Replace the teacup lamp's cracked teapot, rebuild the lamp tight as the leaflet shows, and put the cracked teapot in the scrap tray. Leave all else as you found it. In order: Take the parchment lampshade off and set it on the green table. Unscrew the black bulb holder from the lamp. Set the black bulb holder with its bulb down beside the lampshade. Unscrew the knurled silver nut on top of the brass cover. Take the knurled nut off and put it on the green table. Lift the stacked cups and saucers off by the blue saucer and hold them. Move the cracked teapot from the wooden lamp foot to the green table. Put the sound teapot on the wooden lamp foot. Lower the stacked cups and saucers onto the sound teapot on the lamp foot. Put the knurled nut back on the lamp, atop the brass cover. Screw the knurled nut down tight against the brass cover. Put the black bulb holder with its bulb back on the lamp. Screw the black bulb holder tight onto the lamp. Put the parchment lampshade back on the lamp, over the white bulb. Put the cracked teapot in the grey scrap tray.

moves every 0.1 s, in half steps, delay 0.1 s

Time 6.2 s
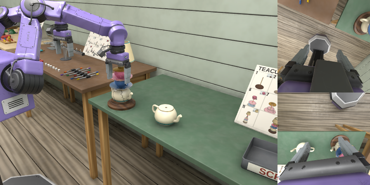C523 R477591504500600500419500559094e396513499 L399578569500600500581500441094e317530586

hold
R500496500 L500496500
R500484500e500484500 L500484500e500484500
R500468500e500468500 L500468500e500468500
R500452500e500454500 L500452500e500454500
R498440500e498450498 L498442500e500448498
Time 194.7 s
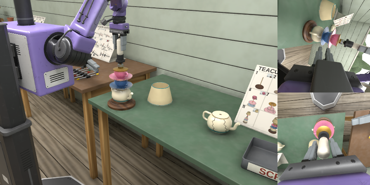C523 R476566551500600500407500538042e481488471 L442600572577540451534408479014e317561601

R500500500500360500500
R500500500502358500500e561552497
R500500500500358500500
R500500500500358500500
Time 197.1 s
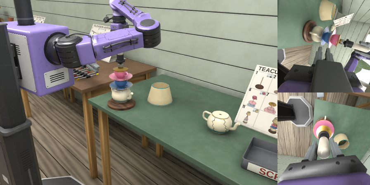C523 R477566551500600500544500590042e509533477 L442600572577540451533408479014e317561601

R498500500500500500482
hold
hold
hold
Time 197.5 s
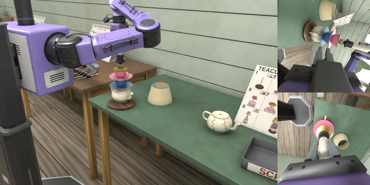C523 R476566551500600500544500590030e509533477 L442600572577540451533408479014e317561601

R500500500500508500500
R500500500500550500500
R500500500500596500500
R500502500500630500500
R500502500500640500500e492458485
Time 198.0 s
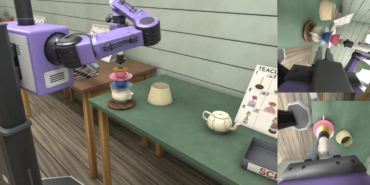C523 R476566551500600500574500568030e508528475 L442600572577540451533408479014e317561601

R500502498500642500500
R498502498500642500500
R498502498500642500500e485456488
R498502500498642500500
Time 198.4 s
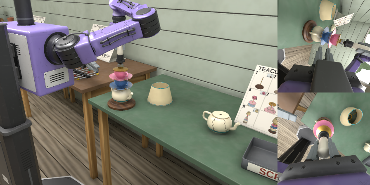C523 R476566551500600500599500485030e506520473 L442600572577540451533408479014e317561601

R498502500500642500500e483458492
R498502500500642500500
R498502498500642500500
R498502500498642500500e477456493
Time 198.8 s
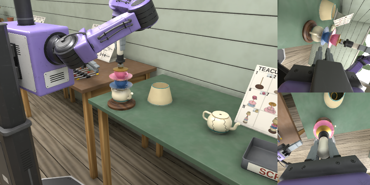C523 R477566551500600500551500414030e502512471 L442600572577540451533408479014e317561601

R498502500498642500500
R498502500500642500500
R498502500500642500500e466452494
R498502500498642500500
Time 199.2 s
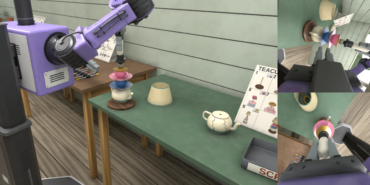C523 R477566551500600500465500406030e497503470 L442600572577540451533408479014e317561601

R498502500498642500500
R498502500500642500500e454450499
R498502500500642500500
R498502500500642500500
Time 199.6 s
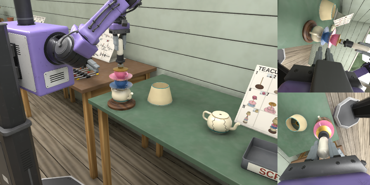C523 R477566551500600500405500469030e489494470 L442600572577540451533408479014e317561601

R498502500500642500500e439452507
R498502500500642500500
R498502500498640502500
R498502500498640500500e424460515
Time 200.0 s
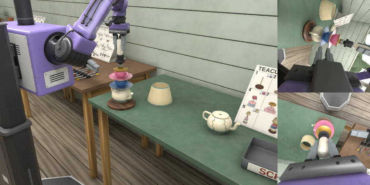C523 R476566551500600500416500554030e477485471 L442600572577540451533408479014e317561601

R498502500498642500504
R498502500500642500500
R498502498500642500500e417474524
R498502500498642500500
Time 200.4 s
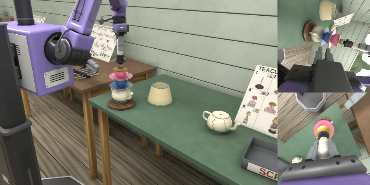C523 R476566551499600500500500600031e462479475 L442600572577540451533408479014e317561601

R500502500498644500500
R502502498498636500500e422492529
R502502498498596498500
R500500498
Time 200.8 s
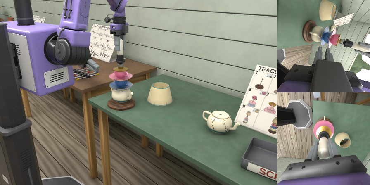C523 R476566551500600500567500574031e449477479 L442600572577540451533408479014e317561601

hold
hold
hold
hold
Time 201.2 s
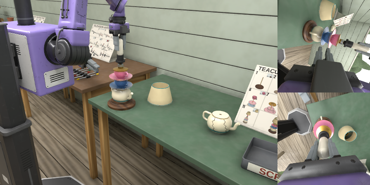C523 R476566551500600500575500566030e448477480 L442600572577540451533408479014e317561601

R500500498500502502511
hold
hold
R500500500500502500500
R500498500
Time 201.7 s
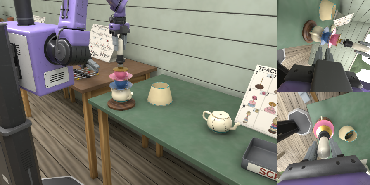C523 R477566551499600500575500566041e448477480 L442600572577540451533408479014e317561601

R498482500e505498491
R500462500e523496477
R502434498500498500500e547498459
R511418493500492500500e562502453
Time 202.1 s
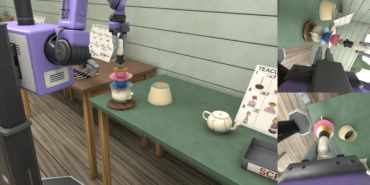C523 R476562551500600500576500565041e451477476 L442600572577539451533408479014e317561601

R539424480496474504500e572508454
R568450468493452505500e577516465
R590496468489436507500e586528486
R599540477487428507500
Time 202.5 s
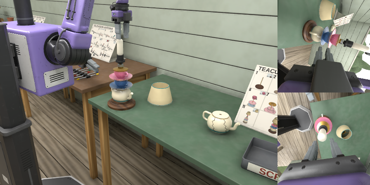C523 R484550547498600498562503579041e465479469 L442599572578539451533408479014e317561601

R597574493487428507500
R590590507487432505500
R581598516490438503500
R576600519490440501500e564560552
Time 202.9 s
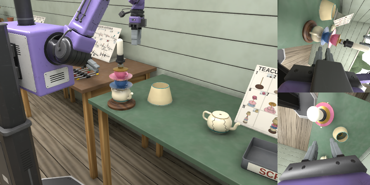C523 R503565547497599488518513598041e480488476 L442600572577540451534408479014e317561601

R574602521490442499500e560566553
R576604523492442497500
R576606525492442497500
R575604527492442497500
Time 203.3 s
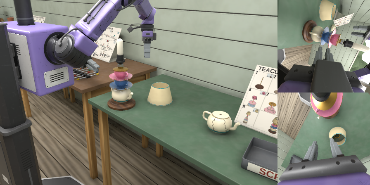C523 R517583550503598482482519597041e490501486 L442600572577540451534408479014e317561601

R573604527491442495500
R573602527493444493500e529580548
R571600527493444493500e525584541
R570594524495446493500
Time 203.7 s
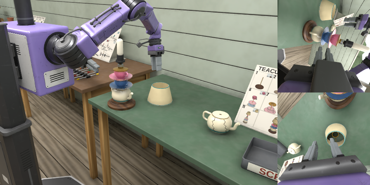C523 R529599554511597478454524586041e495515495 L442600572577540451534408479014e317561601

R556578521495456493500
R540556517496468496500
R521530511500482496500
hold
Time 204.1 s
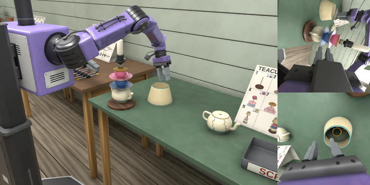C523 R539613557519596479434529570041e497525499 L442600572577540451534408479014e317561601

hold
R500500502
hold
hold
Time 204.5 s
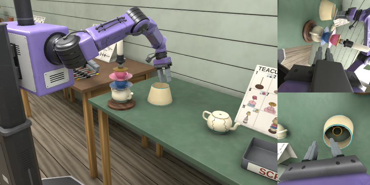C523 R539613558520596480434528570041e497525499 L442600572577540451533408479014e317561601

hold
hold
R502514496500500500475
R505532493
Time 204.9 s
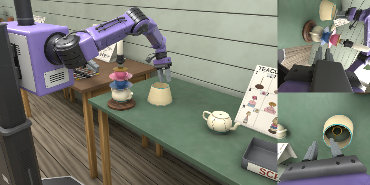C523 R539613558520596480434528570021e497525499 L442600572577540451533408479014e317561601

R510552487
R514562486
R514560486
R511548489
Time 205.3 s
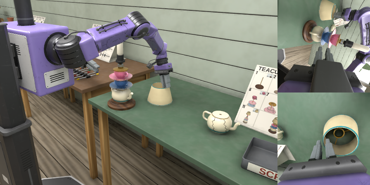C523 R541624555520596479434528570016e498531500 L442600572577540451534408479014e317561601

R505528493
hold
R500502500500500500500
hold
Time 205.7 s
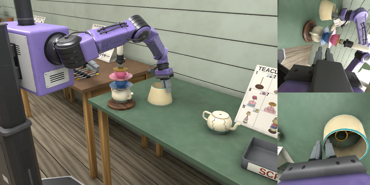C523 R542627554520596480434529570016e498533500 L442600572577540451533408479014e317561601

hold
R500500500500500500483
hold
hold
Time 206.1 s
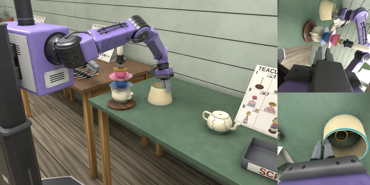C523 R542627554520596479434529569006e498533501 L442600572577540451533408479014e317561601

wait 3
R500498500
R500488500
R500472500
R500446500e504472484
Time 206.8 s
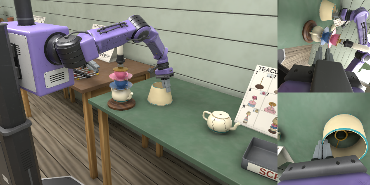C523 R542625555520596479434529569006e498532500 L442600572577540451534408479014e317561601

R498426500e503460476
R498414500
R500414500
R500430500
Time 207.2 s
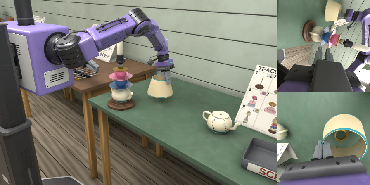C523 R542610555520596480434529569006e498524497 L442600572577540451533408479014e317561601

R500450500
R500474498
R500488498
hold
